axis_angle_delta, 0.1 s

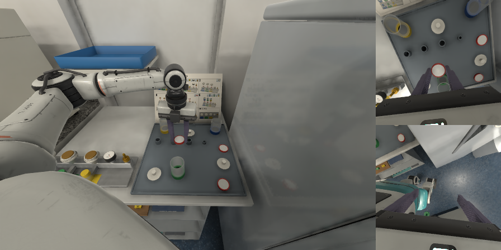R 161 -243 1179, 0 0 -100, 0 -100 0, 128. L 440 270 988, 1 0 -100, 38 -92 0, 46. Base. Head 31 40. Camera 142 45 1375, 65 40 -64, 52 -85 0

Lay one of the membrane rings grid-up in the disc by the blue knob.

right position: 0.0 0.0 0.0; rotation: -0.62 -0.76 0.17 0.1
left position: -3.4 4.5 0.2; rotation: 0.04 0.22 0.97 3.1; gripper: 3.6
base: 0.0 0.0 0.0
